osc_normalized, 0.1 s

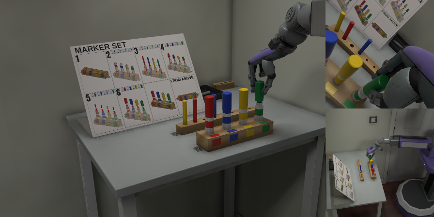R 676 -128 137, 0 0 -100, 98 17 0, 17, tips 15 31 122, 24 62 123, 6 63 123, -8 28 65, -17 31 56. Base. Camera -82 510 425, 87 -37 -33, -41 -91 -5

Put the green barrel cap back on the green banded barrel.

[0.000, -0.002, -0.017, 0.000, 0.000, 0.000, 0.96, 0.000, 0.000, 0.000, 0.000, 0.000, 0.000, 0.000, 0.000, 0.000, 0.000, 0.000, 0.000, 0.000, 0.000, 0.000, 0.000, 0.000, 0.000]
